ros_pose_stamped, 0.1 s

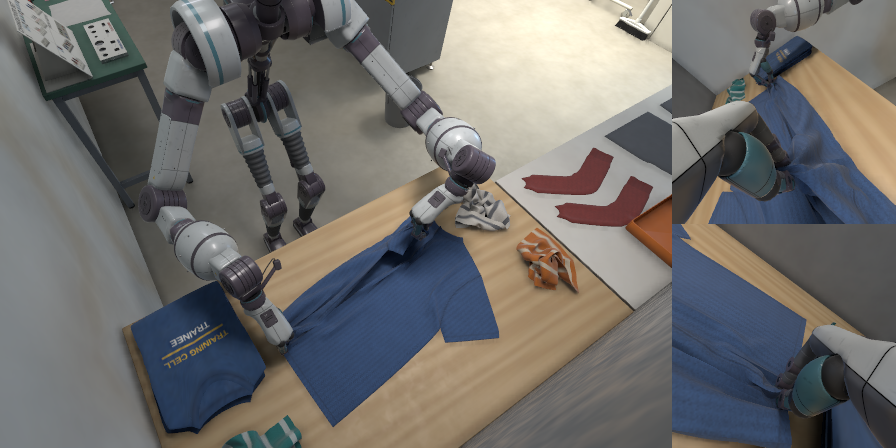R 737 -404 824, 0 0 -100, 100 0 0, 0, tips 20 53 153, 32 63 155, 6 61 153. L 730 94 948, 0 0 -100, -4 100 0, 1, tips 20 -44 154, 28 -65 155, 5 -64 155. Base. Camera 1143 -495 1971, -46 32 -83, 57 82 0
right_pose: {position: {x: 0.7370, y: -0.4037, z: 0.8238}, orientation: {x: 0.708, y: 0.706, z: 0.001, w: 0.000}}
right_gripper: {position: 0.0000}
right_thumb: {thumb_x: 0.0199, thumb_y: 0.0530, thumb_z: 0.1532}
right_index: {index_x: 0.0315, index_y: 0.0632, index_z: 0.1552}
right_middle: {middle_x: 0.0064, middle_y: 0.0606, middle_z: 0.1530}
left_pose: {position: {x: 0.7302, y: 0.0944, z: 0.9476}, orientation: {x: -0.018, y: 1.000, z: 0.002, w: 0.002}}
left_gripper: {position: 0.0005}
left_thumb: {thumb_x: 0.0205, thumb_y: -0.0437, thumb_z: 0.1544}
left_index: {index_x: 0.0279, index_y: -0.0648, index_z: 0.1554}
left_middle: {middle_x: 0.0054, middle_y: -0.0645, middle_z: 0.1548}
base: {forward: 0.0000, left: 0.0000, turn_left: 0.000}

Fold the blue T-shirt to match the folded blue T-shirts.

right_pose: {position: {x: 0.7374, y: -0.4041, z: 0.8278}, orientation: {x: 0.708, y: 0.706, z: 0.001, w: 0.000}}
right_gripper: {position: 0.0003}
right_thumb: {thumb_x: 0.0248, thumb_y: 0.0814, thumb_z: 0.1405}
right_index: {index_x: 0.0282, index_y: 0.0415, index_z: 0.1454}
right_middle: {middle_x: 0.0068, middle_y: 0.0548, middle_z: 0.1498}
left_pose: {position: {x: 0.7267, y: 0.0934, z: 0.9511}, orientation: {x: -0.018, y: 1.000, z: 0.002, w: 0.002}}
left_gripper: {position: 0.0000}
left_thumb: {thumb_x: 0.0247, thumb_y: -0.0776, thumb_z: 0.1405}
left_index: {index_x: 0.0288, index_y: -0.0415, index_z: 0.1458}
left_middle: {middle_x: 0.0064, middle_y: -0.0547, middle_z: 0.1498}
